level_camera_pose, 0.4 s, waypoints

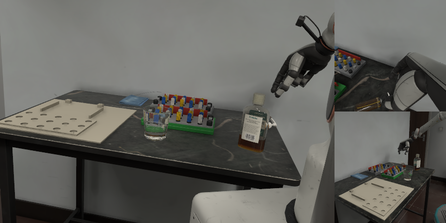R 395 182 1030, -42 91 5, 16 2 99, 35, tips 22 28 176, 22 106 178, 9 62 105, -14 57 94, -31 55 85. Base. Camera 1078, 2 27 96, 100 -9 0
R599545508458591505516502599035t500500500i500500500m500500500r500500500l500500500 B500500500

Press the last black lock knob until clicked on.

R599555508443581484477503597035t500499500m499500500
